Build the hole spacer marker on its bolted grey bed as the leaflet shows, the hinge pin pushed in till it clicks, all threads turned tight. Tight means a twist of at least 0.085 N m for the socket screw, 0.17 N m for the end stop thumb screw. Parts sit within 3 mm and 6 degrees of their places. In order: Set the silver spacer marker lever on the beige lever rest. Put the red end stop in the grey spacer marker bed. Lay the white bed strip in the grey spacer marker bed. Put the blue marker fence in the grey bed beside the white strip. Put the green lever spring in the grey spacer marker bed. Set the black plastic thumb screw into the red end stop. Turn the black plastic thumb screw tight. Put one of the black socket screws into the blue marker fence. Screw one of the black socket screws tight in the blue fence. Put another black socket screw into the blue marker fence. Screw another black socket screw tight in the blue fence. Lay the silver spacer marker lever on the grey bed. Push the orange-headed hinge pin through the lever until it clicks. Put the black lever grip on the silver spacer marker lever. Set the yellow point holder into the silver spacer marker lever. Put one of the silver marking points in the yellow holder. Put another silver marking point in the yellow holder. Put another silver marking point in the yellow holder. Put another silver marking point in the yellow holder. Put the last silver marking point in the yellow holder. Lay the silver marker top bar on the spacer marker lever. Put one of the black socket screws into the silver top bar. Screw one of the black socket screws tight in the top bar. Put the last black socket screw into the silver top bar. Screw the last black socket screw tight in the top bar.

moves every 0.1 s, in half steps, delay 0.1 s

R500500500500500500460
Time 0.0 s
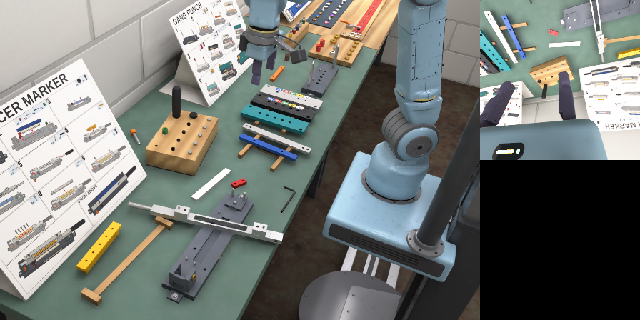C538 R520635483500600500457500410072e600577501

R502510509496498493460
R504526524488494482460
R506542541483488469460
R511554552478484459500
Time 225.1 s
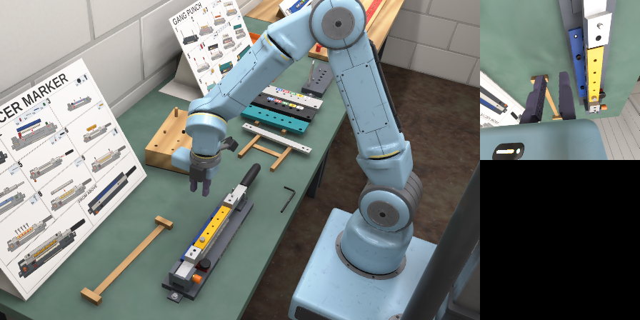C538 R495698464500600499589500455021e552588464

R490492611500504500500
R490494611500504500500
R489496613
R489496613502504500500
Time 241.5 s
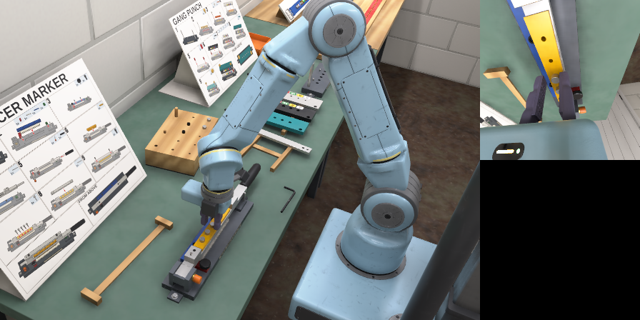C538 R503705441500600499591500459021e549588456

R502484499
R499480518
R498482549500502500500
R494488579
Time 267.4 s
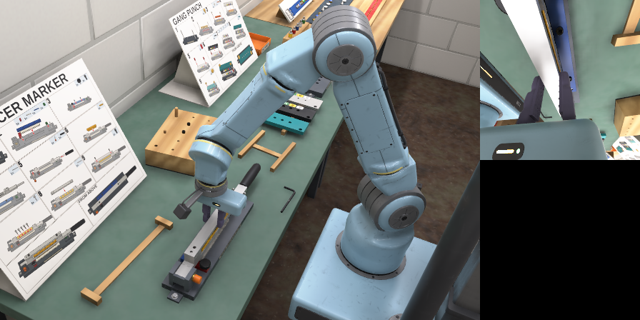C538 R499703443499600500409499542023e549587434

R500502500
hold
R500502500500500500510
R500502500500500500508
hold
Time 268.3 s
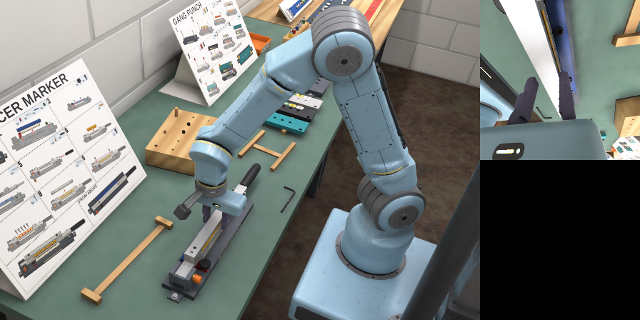C538 R499703443499600500409499542032e549587434

R498486501
R499480506500498500500
R494474531500484500500
R486472561500470500500
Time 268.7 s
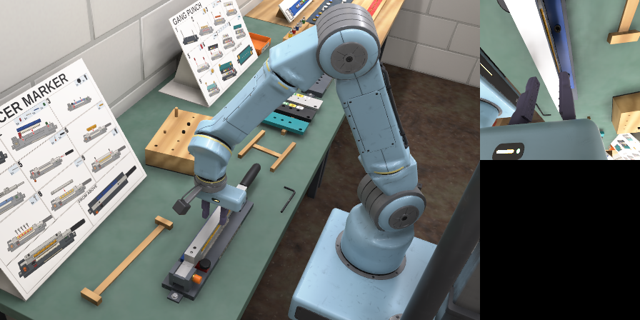C538 R498699444499600500408499539031e550586435

R480474586500458500500
R476482599500450500500
R474490609500446500500
R475494611500444500500
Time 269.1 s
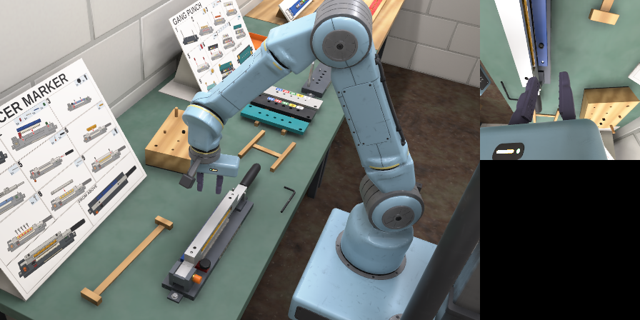C538 R493694463499600499400499507031e550586444

R476498609502444500500
R474500609502446500500
R474504607500446500500
R476504608500446500500
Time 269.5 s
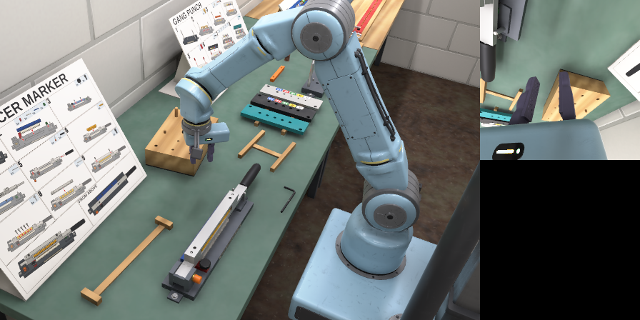C538 R488694487500600500406500467031e545590458

R476504609502446500500
R474504607502446500500
R474506607500446500500
R476506599500450502500
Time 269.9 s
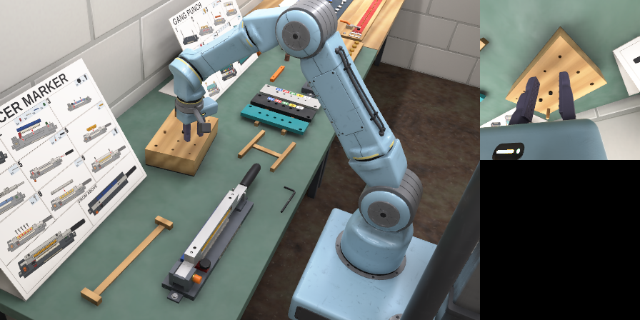C538 R481695514500600500431500428031e540600478

R481502580501458502500
R487500559502470500500
R493500527500486500500
R498500508
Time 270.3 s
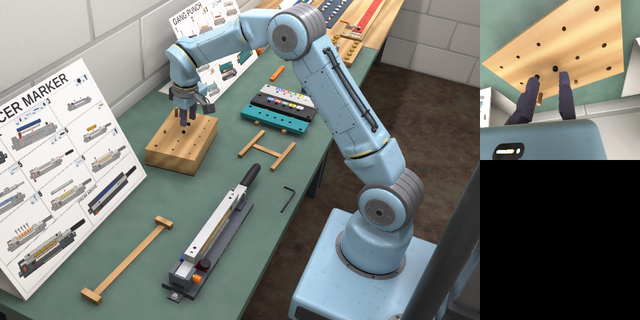C538 R478695527500600500449500414031e538606486

hold
hold
R495512503500500500488
R490524506
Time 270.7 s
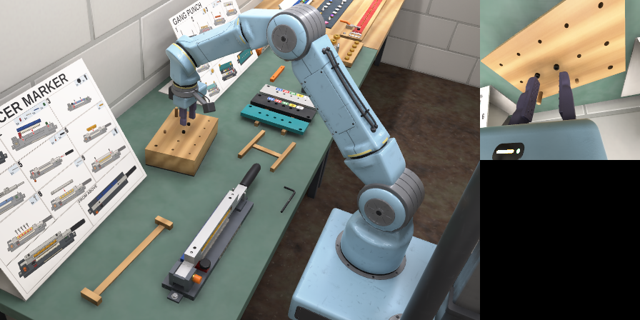C538 R478696528499600500449500414031e538606487

R492530506
R495530505
R499528504
R500524502
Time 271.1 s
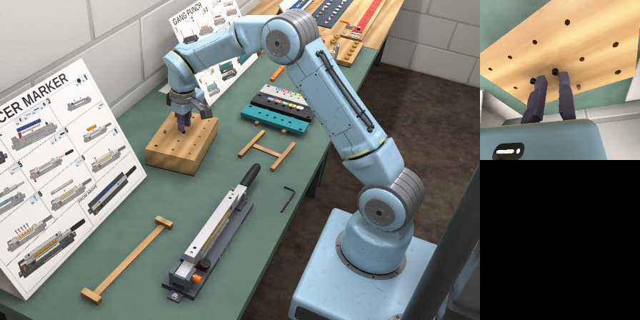C538 R477702529500600500449500414019e536610489

R502516500
R501508502
hold
hold
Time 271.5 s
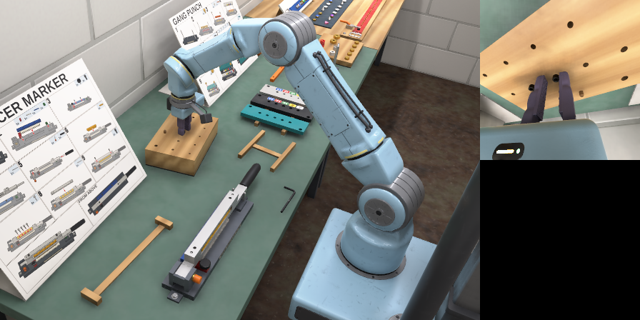C538 R477705529500600500449500414019e535611490

hold
hold
R500500500500498500481
hold
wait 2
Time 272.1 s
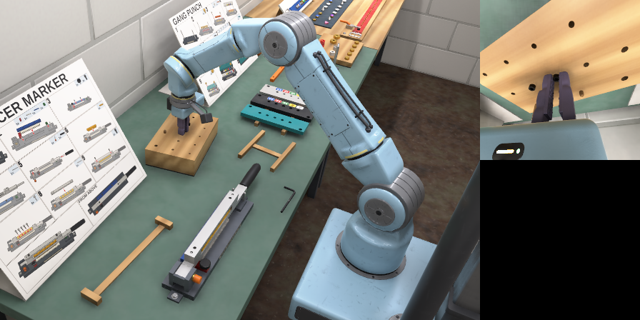C538 R477705529500600500450500413009e535611490

hold
hold
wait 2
R500492500
R500484500
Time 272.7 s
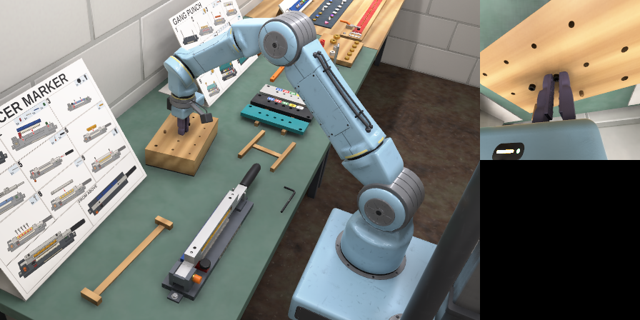C538 R477705529500600500450500413009e535611490

R500474500
R501468496500496500500
R504468476500472500500
R506474452500446500500
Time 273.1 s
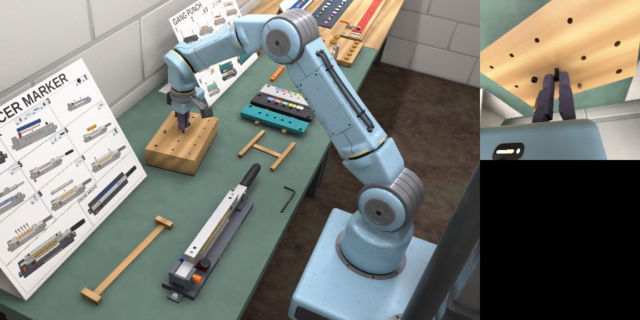C538 R477700529500600500451500413009e536609489

R508480436500424500500
R510482428500410500500
R511486426500408500500
R510488422500406500500
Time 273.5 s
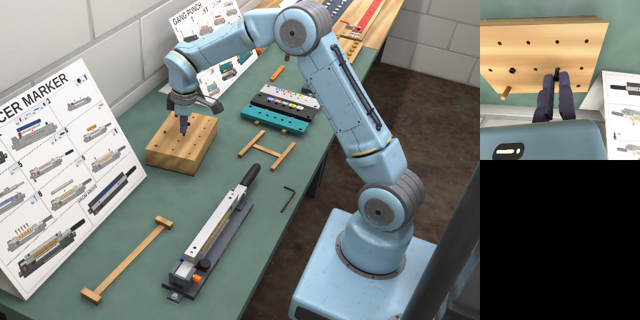C538 R479695516500600500502500400009e542602485

R509490424500406500500
R509492424500406500500
R511494424500406500500
R511494424498406500500
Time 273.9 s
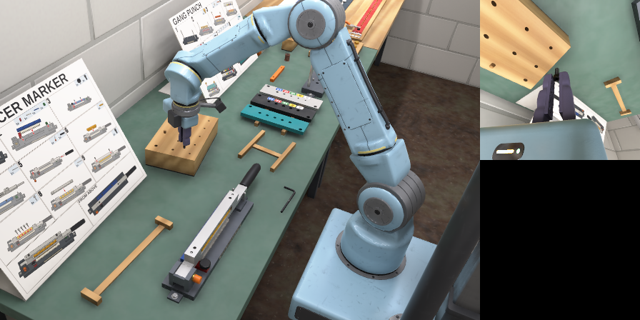C538 R481693499500600500568501426009e547597481

R512494422498406500500e517488496
R510496422500404500500e514490495
R509496424500406500500e510492494
R510498422500406500500
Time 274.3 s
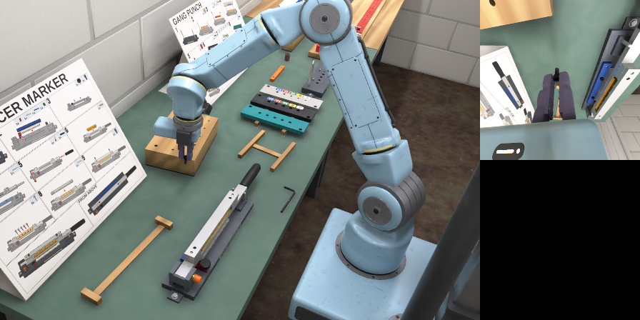C538 R484692483500600500599500489009e551594479

R510498422500404500500
R510500422498404500500
R509500424498406500500
R512502422500404500500
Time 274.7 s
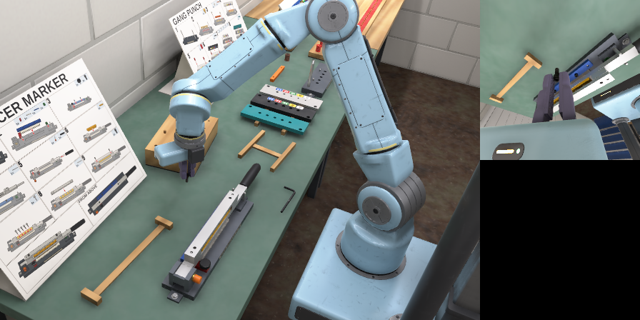C538 R486691466500600500582500557009e552592478

R512502421500404500500
R509502424500408500500
R509504424498406500500
R510506422498408500500
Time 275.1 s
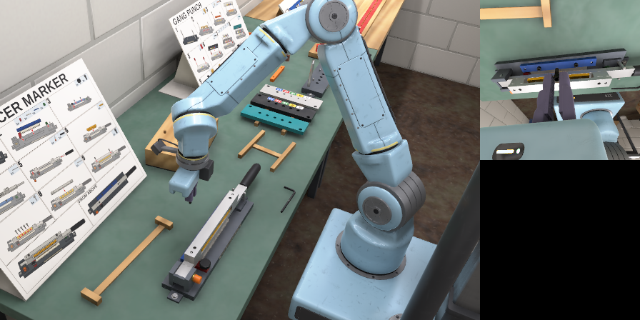C538 R489692449499600500523500597009e550593476

R511508416500428500500
R511512410500454500500
R510514422500476500500
R508514444
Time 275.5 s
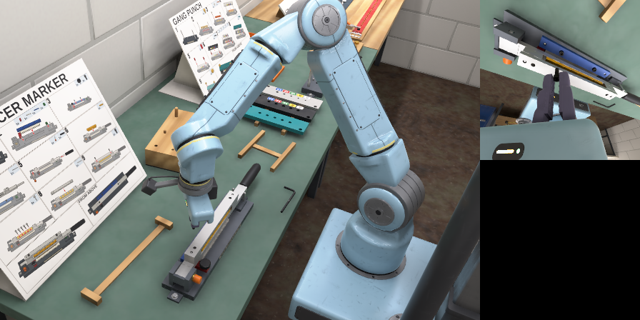C538 R491693430499600500469500595009e543596473

R506510470
R501504490
R500500500
R500500500500500500500
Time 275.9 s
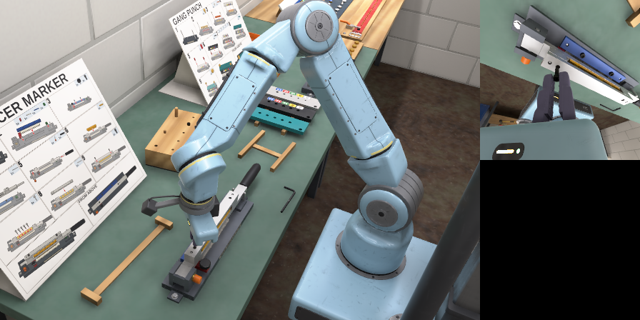C538 R492696422499600500466500594009e540597469

hold
R500502500
R500506502
R500512502
R500518500
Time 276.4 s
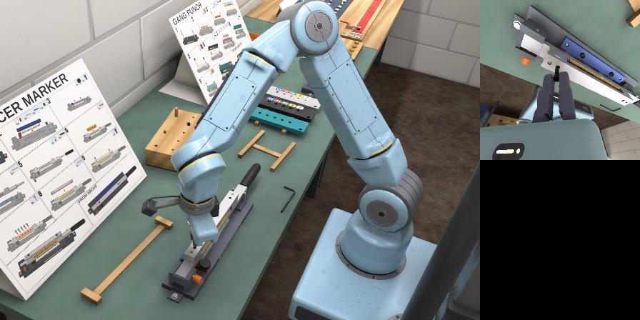C538 R492696422499600500466500594009e539597469

R500518500
R500518500
hold
hold
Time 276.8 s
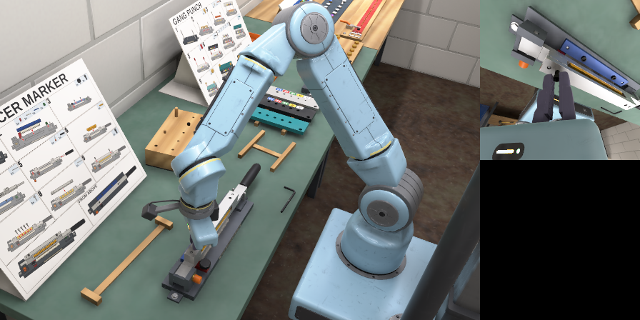C538 R492699422499600500466500594009e538598469

R500506500
R500496500500500500500
R500486500
R500478500
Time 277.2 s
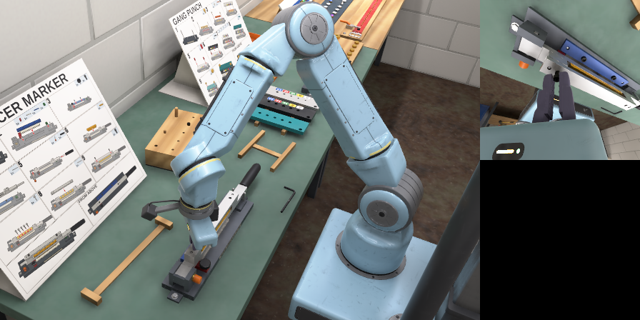C538 R492699422499600500466500594009e538598469

R500484500
hold
hold
R500500500
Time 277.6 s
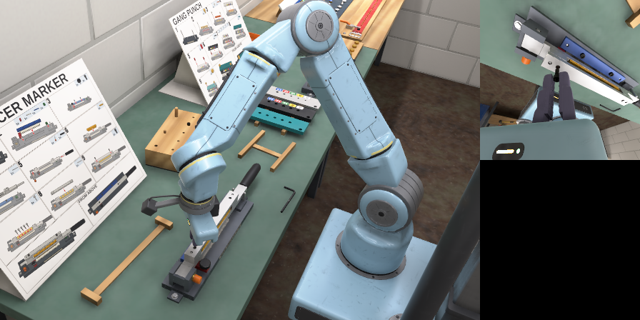C538 R492695422499600500466500594009e540596469

hold
R500502500
R500506502502500499500
R500512502
R500518500500500500500
R500520500
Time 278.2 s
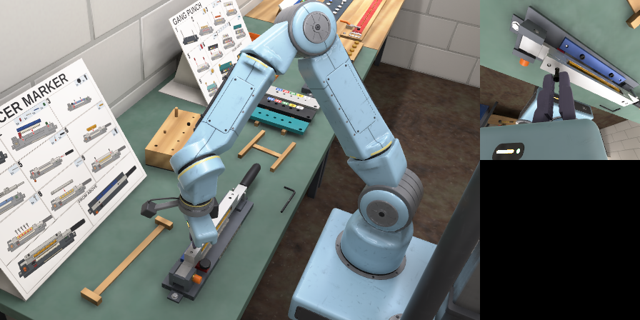C538 R492697422500600501466499594009e539597469

R500520500
R500512500
hold
hold
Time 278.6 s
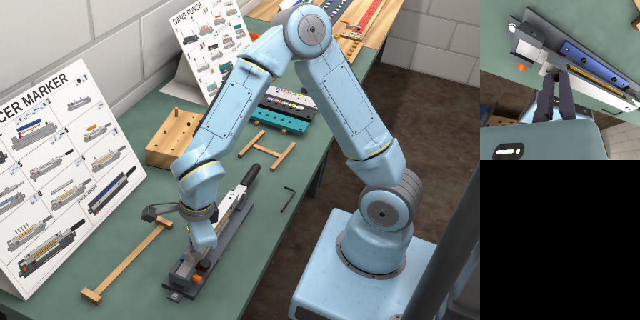C538 R492700422499600500466500594009e537599469

R502502500500532500500
R502502500500568500500
R504502499500592500500
R504502499500604500500
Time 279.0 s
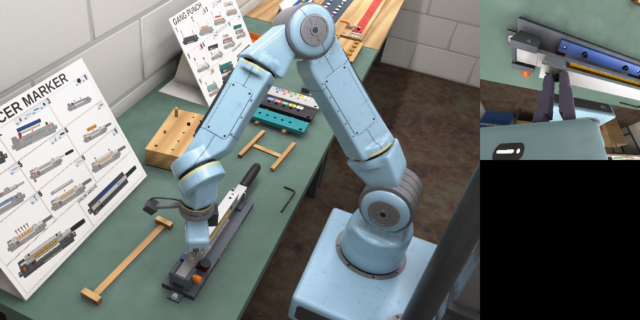C538 R493700422500600500498500600009e538597467

R504502499500610500500
R503502497500610500500
R503502497500612500500
R503502497500612500500
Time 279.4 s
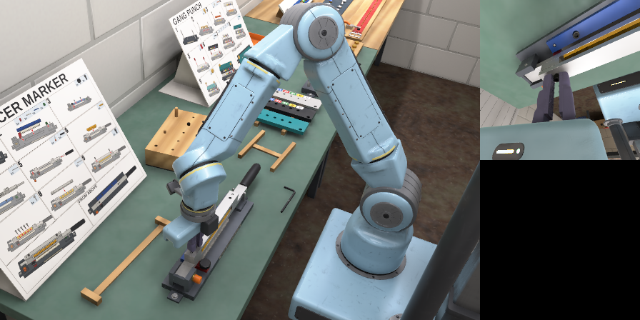C538 R493700422500600500572500570009e540594459

R501502496500614502500
R501502496500614500500
R501502496500614500500
R499502496500614500500
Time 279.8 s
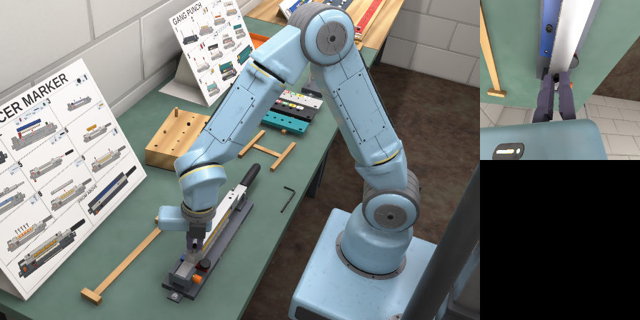C538 R493700421499600500600500491009e543591451

R499502498500614500500
R499502498500614500500
R497502497500614500500
R496502499500612498500
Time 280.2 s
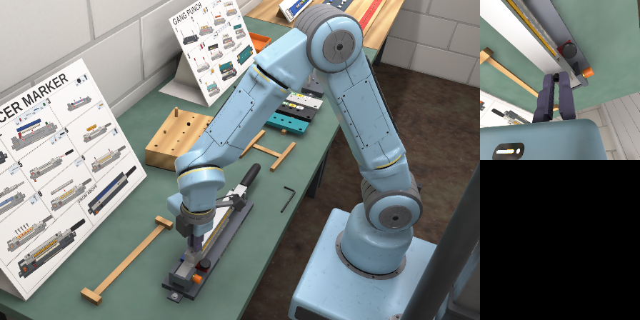C538 R493700420499600500549500413009e545589442

R496502499500614500500
R498502501500614500500
R498502501500614500500
R498502501500614500500
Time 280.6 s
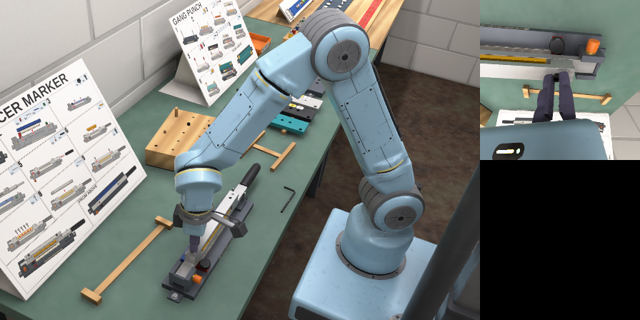C538 R492700420499600500476500403009e546589436

R497502503498612500500
R497502503498614500500
R499502504500612500500
R499502504500616500500
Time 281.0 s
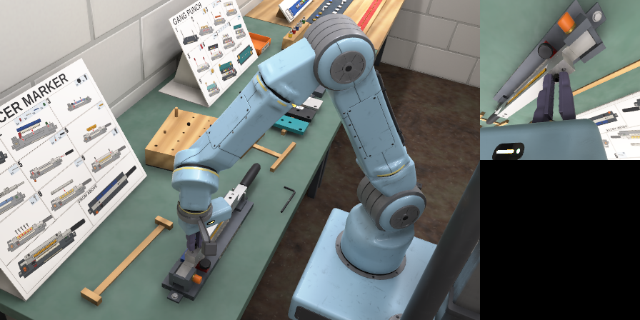C538 R492700421499600500411499454009e547589430

R499502504498614500500
R501502504500614500500
R501502504500614500500
R501502502500612502500
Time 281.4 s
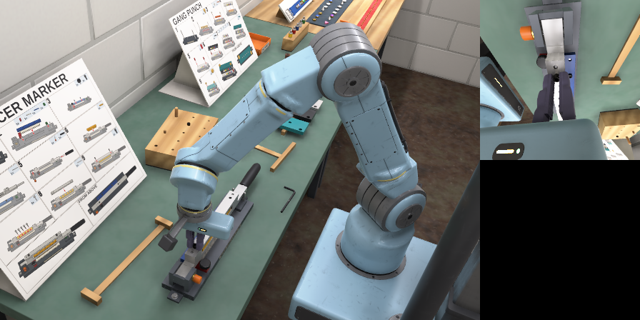C538 R492700422499600501407499537009e548590422

R503502503500616502500e506504470
R504502501500612500500
R504502501500600500500
R504502501500588500500
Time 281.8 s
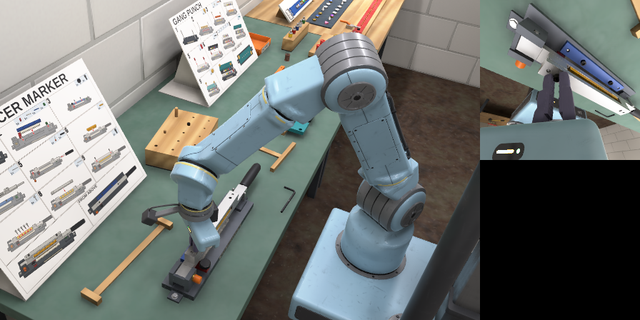C538 R492700422499600500467500594009e549591415

R502500500500556500500
R500500500500520500500
hold
hold
